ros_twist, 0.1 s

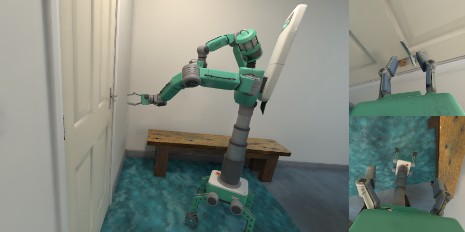R 401 20 1202, 0 0 -100, 0 -100 0, 116. L 748 437 1031, 88 47 -8, 17 -14 98, 45. Base. Camera 54 1484 1310, 31 -91 -28, -92 -36 13

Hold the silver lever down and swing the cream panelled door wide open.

right_twist: {linear: {x: 0.000, y: 0.000, z: 0.000}, angular: {x: 0.00, y: 0.00, z: 0.00}}
right_gripper: {position: 0.116}
left_twist: {linear: {x: 0.134, y: 0.060, z: -0.022}, angular: {x: -0.27, y: -0.23, z: 0.20}}
left_gripper: {position: 0.045}
cmd_vel: {linear: {x: 0.000, y: 0.000}, angular: {z: 0.00}}
